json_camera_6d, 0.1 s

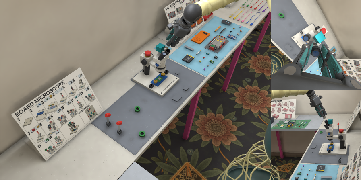R 200 -273 1438, -32 42 85, 5 -88 46, 27. Camera 1204, 0 -68 -73
{"arm": {"position": [0.200, -0.273, 1.438], "rotation": [-0.945, -0.194, -0.263, 0.052, -0.884, 0.464], "gripper": 0.027}}

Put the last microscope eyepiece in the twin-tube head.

{"arm": {"position": [0.214, -0.268, 1.460], "rotation": [-0.944, -0.175, -0.280, 0.031, -0.890, 0.454], "gripper": 0.019}}
